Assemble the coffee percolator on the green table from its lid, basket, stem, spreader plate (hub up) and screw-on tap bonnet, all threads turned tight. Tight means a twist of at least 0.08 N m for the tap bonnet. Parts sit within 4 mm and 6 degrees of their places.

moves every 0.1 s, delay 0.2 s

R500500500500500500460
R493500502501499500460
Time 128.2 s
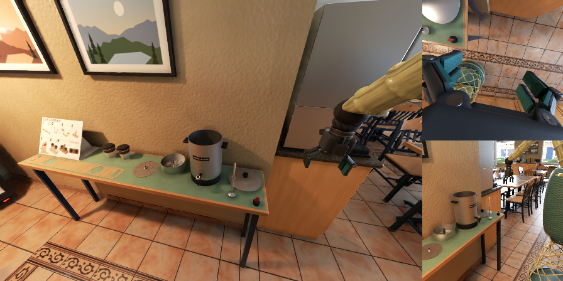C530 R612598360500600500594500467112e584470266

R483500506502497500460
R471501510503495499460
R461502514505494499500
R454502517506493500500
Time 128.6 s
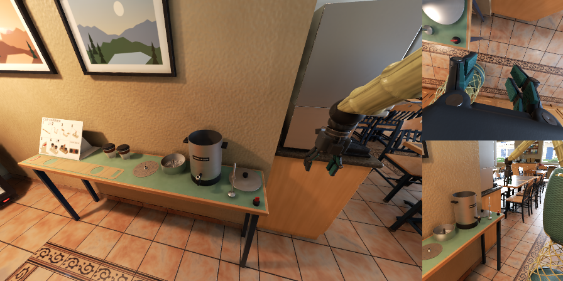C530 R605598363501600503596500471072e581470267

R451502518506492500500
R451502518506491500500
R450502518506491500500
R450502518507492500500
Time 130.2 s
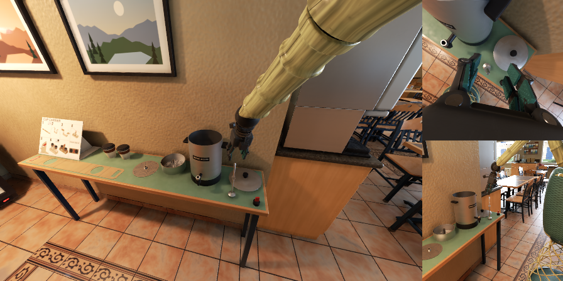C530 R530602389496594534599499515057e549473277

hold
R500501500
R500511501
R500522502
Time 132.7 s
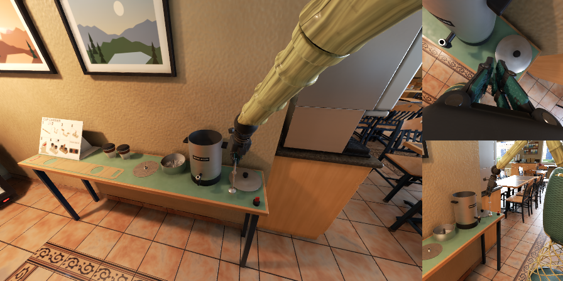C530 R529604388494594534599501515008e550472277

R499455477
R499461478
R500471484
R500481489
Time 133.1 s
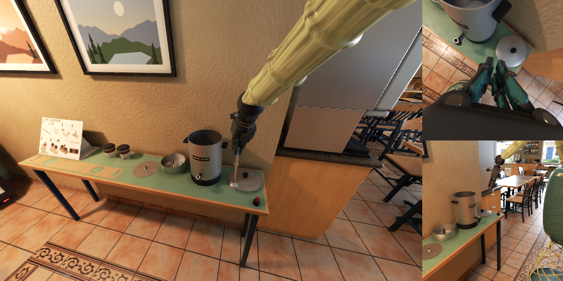C530 R529584378494594534599501515008e551464259

R500491495
hold
hold
hold
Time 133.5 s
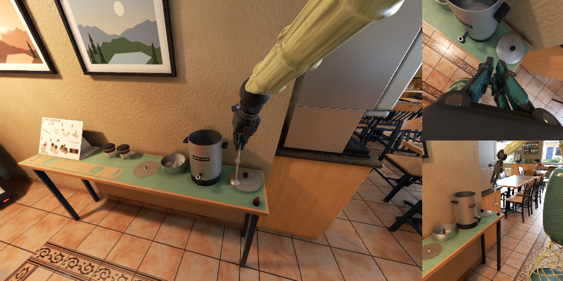C530 R529579375494594534599501515008e552463254

B501500503
B504500511
B507500522
R498500502 B511500534
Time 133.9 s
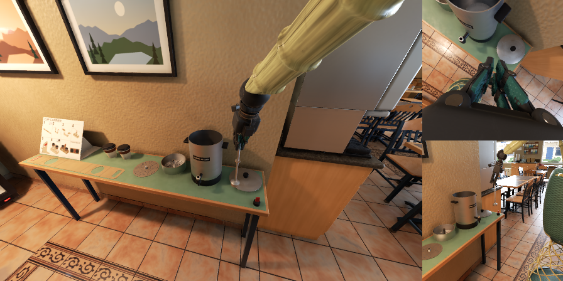C530 R529579376494594534599501515008e552463255

R498500501 B514501545
B517501555
R499500500 B520501562
R499500501500499500500 B523501568
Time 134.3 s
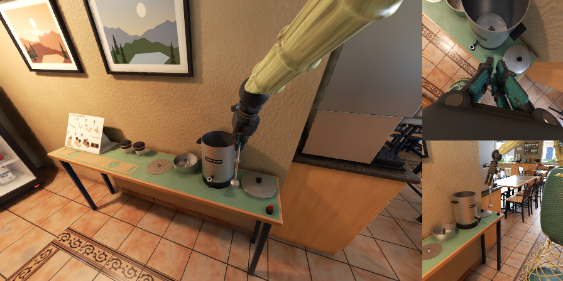C530 R529579375494594534599501515008e552463255

B524502574
R499500501 B525502577
B526502576
B525502575
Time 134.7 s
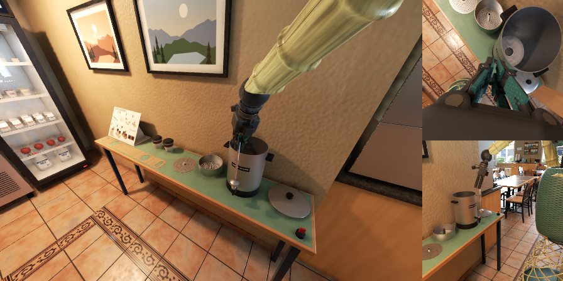C530 R528579376494594534599501516008e552463255

B524502573
B522502568
B520501561
B518501553
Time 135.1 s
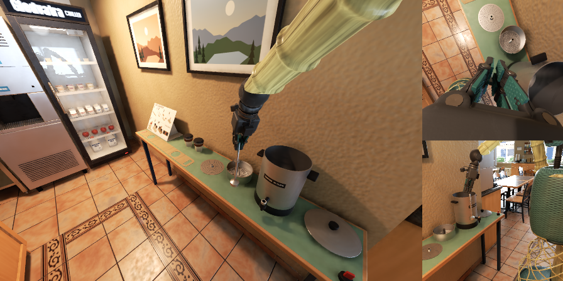C530 R528579376494594534599501516008e552463254

B515501545
R501500499 B511501534
B507501522
B503500511
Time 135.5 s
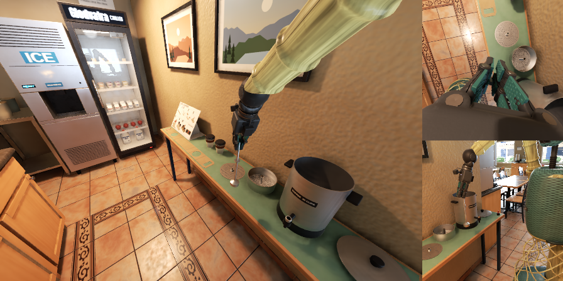C530 R529579375494594534599501515008e552463254

R502499498
R501499499
hold
hold
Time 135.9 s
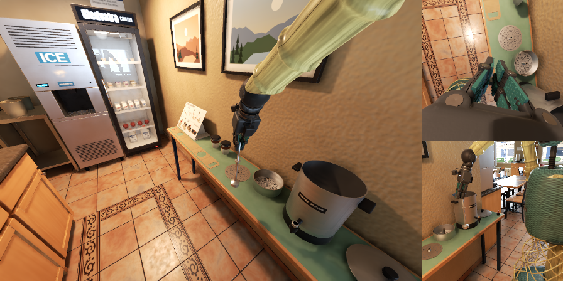C530 R529579375494594534599501516008e553463255

hold
hold
hold
hold
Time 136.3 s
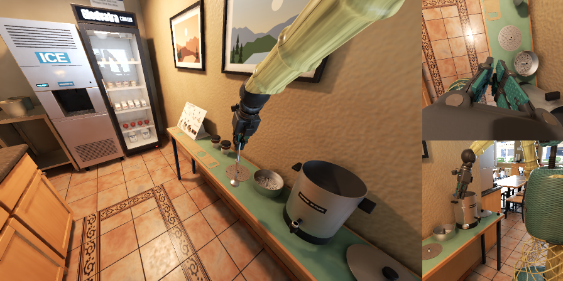C530 R529579375494594534599501516008e553463255

R508493498500501500500
R517485495500503500500
R527477492500504500500
R534472491500505500500e522494479
R537468491500505500500e541496479
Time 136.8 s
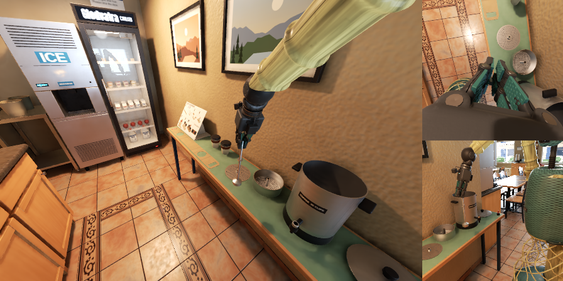C530 R534575374495594534599501513008e556461249

R539468491499506500500e553499479
R541468490499506500500e556503480
R541468490500506500500e555505479
R541469490500506499500e553507479
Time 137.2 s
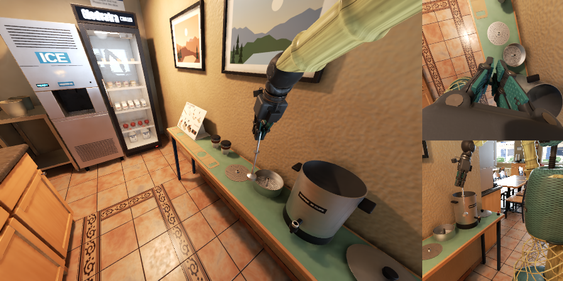C530 R550561370497594534600501505008e576460240

R542470490500506499500e550510481
R543472490500506500500e547512481
R544474489500506500500e545513481
R545478488499506500500e542515482
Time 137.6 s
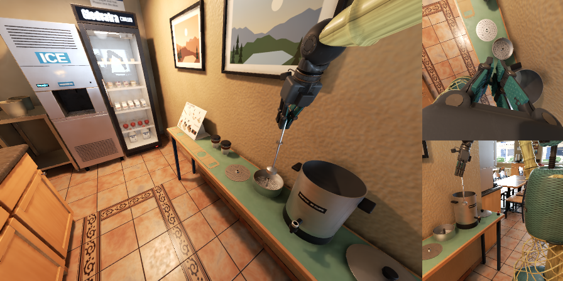C530 R569547366501594535600501496008e599464231

R547482488499506500500e540516483
R548492488500506499500e537516484
R547504488500506499500e536517486
R542519489500506500500e543525491
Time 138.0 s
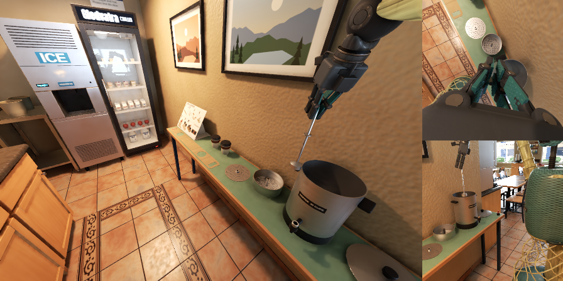C530 R589539361503594534599501487008e616471223

R536532491499506500500e551533497
R529543493499506500500e552538503
R521547495500506500500e550541506
R515549496500506499500e545540509
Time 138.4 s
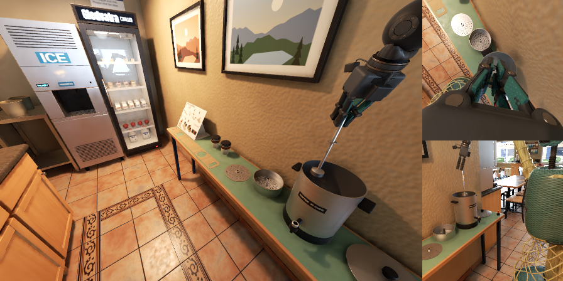C530 R607548356507594533598501478008e637485222

R512550497500506500500e529529509
R509552498500506500500e514515508
R506551498500506500500e506508510
R503546498500506500500e502504511
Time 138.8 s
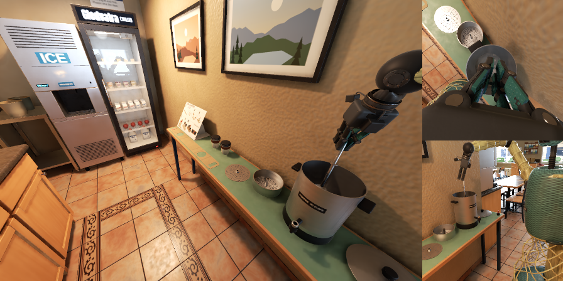C530 R614571355510594533595500469008e650497225

R503542498499505500500e501503512
R503531499500503500500e501503510
R501521500500502500500e501502508
R500510500
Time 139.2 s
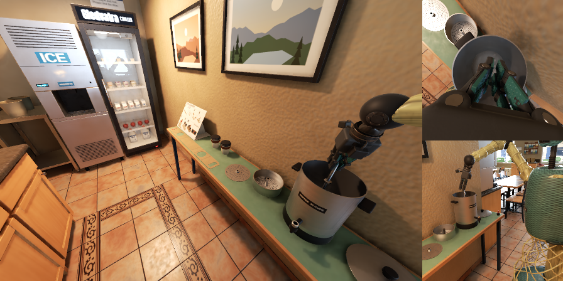C530 R616590354513594531592500462008e651499230

hold
hold
hold
hold
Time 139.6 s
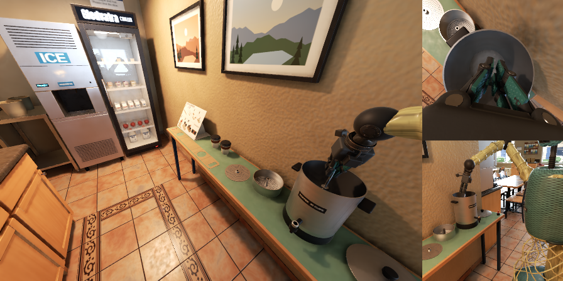C530 R616595354513594531592500461008e651499231

hold
R499499500
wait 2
R501507501
R503514501501500500500
R502515501
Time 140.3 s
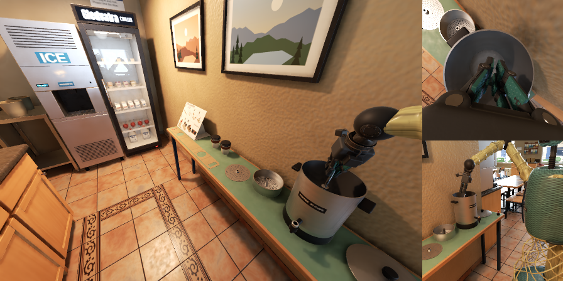C530 R616595355513594531592500461008e651499232

R500513500
R500512500e503504505
R499511500e503505504
R500511500
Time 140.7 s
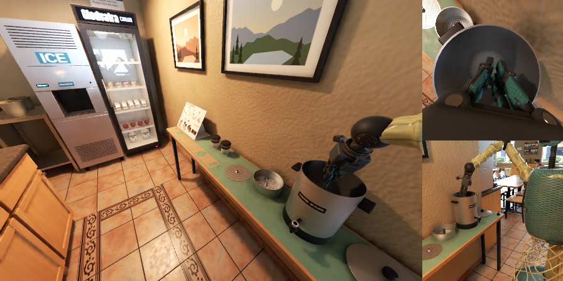C530 R617602355513594532592500461008e652501234

R500510500
R499506500
hold
hold
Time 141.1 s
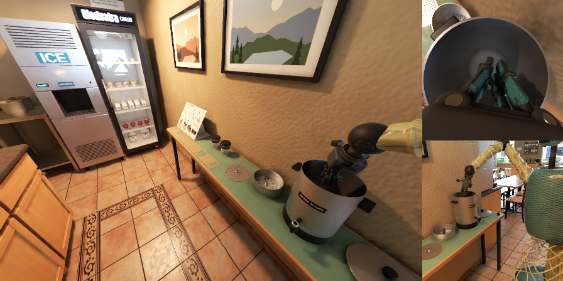C530 R617605355513594532592500461008e652501235

hold
R500501500500500501540
R500501500500500500540
R499501500500500500540
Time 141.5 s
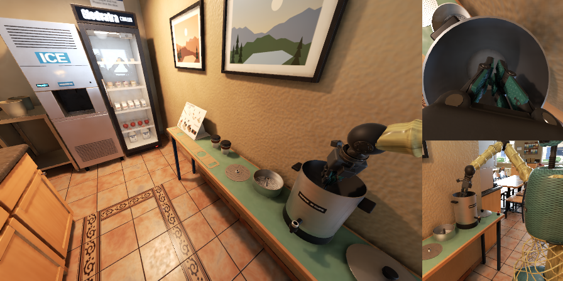C530 R617605355513594532592501461009e653501235

R499500500500500500534
hold
hold
hold
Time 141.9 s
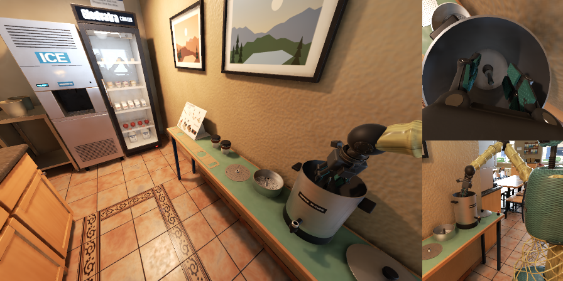C530 R617606355513594532592501461056e652501235

hold
R499488500
R499476501e499496492
R496468506499500501500e497495496
R492466514497498501500e493494506
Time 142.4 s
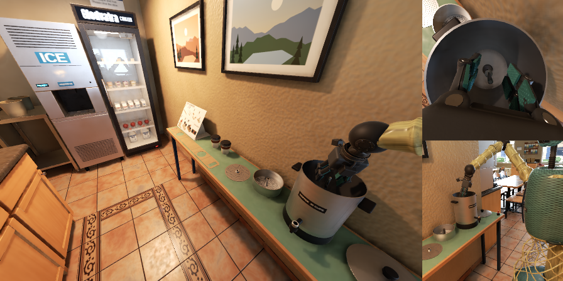C530 R617601355513594532592501461056e652500233

R486472527496497501500e487493523
R481480538495497501500e483493539
R477489545495497501500e481496549
R475497547495496501500e480500553
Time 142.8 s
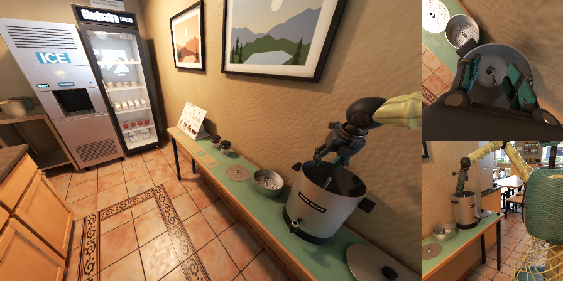C530 R612589366511596527593500464056e647497243

R474506546495496501500e479505555
R474514545495496502500e480509554
R475524541496496502500e482513552
R477532535496496501500e484517548
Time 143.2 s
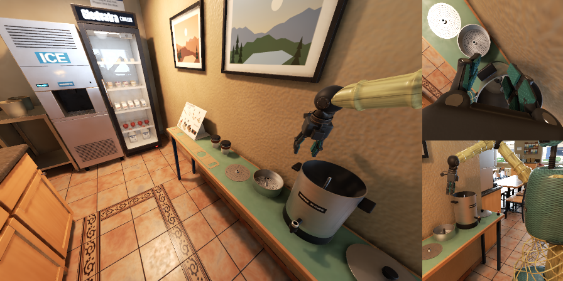C530 R600591385507598519595499469056e638499266

R479540528496496501500e487522544
R481544524496497502500e489524541
R484548519496497502500e491525537
R486550516496496501500e493528535
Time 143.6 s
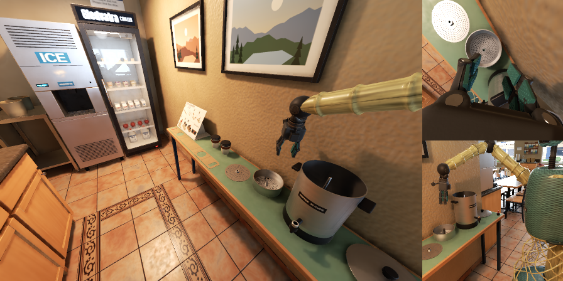C530 R590607399504599512597499475056e631508287

R489552512496496501500e495530532
R492553509495496502500e496530528
R496550505496497502500e498529523
R498545501497497501500e500526518
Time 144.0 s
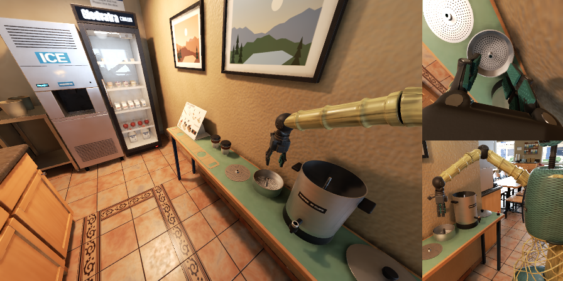C530 R585629405501600505598500481056e628521301

R500533499497497500500e501520513
R500522499498498500500
R500511500
R500503500
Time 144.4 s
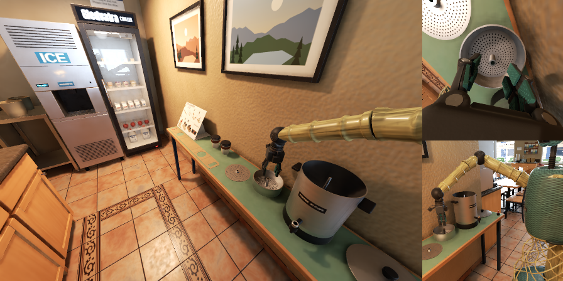C530 R585645405500600500599500485056e628530308

hold
hold
R500511500
R500523500
R500529500500500501500
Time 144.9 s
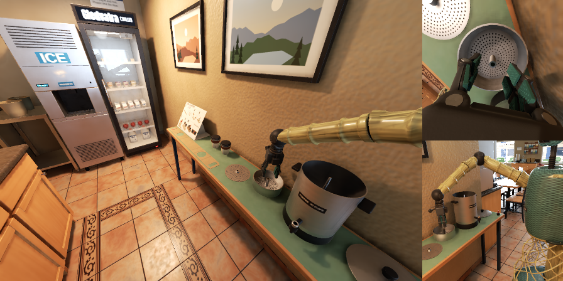C530 R585646405500600500599500485056e627531308

R500527500e502516507
R500521500e501513506
R499515500e500510505
R499508500
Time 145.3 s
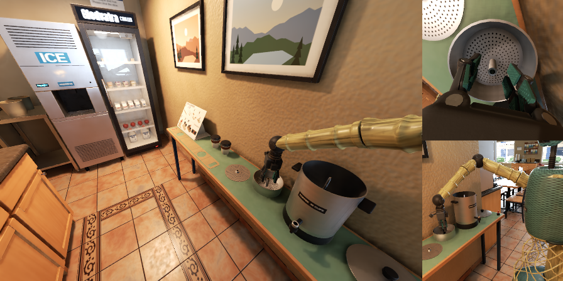C530 R585658405499600500599501485056e628537312

hold
hold
R500499500500500500460
R500500500500500500460
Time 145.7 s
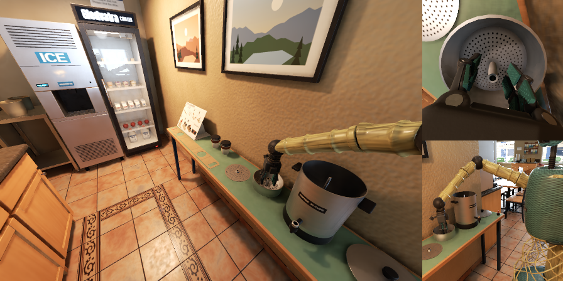C530 R585661405499600500599501485056e628539312

R500500500500500500460
R500500500500500500460
R499499500500500500482
hold
